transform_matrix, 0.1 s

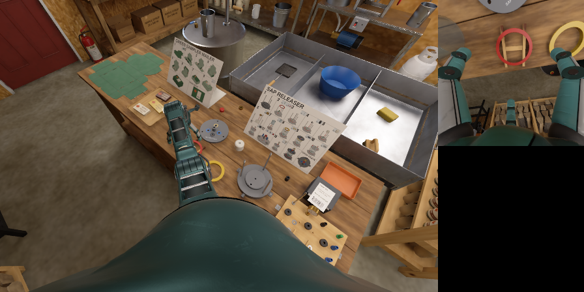R 632 186 166, 1 0 -100, -99 -15 0, 148, tips 0 -83 153, 71 41 152, -71 41 152. Base. Head 1 57. Camera 100 2 885, 54 1 -84, 3 -100 0
matrix: 0.155 -0.988 0.006 0.632 -0.988 -0.155 -0.003 0.186 0.004 -0.005 -1.000 0.166; gripper: 0.148; thumb: 0.000 -0.083 0.153; index: 0.071 0.041 0.152; middle: -0.071 0.041 0.152
base: 0.000 0.000 0.000
head: 0.026 1.001

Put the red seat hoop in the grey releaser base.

matrix: 0.155 -0.988 0.005 0.631 -0.988 -0.155 -0.004 0.186 0.004 -0.005 -1.000 0.158; thumb: 0.000 -0.082 0.153; index: 0.071 0.041 0.153; middle: -0.071 0.041 0.153
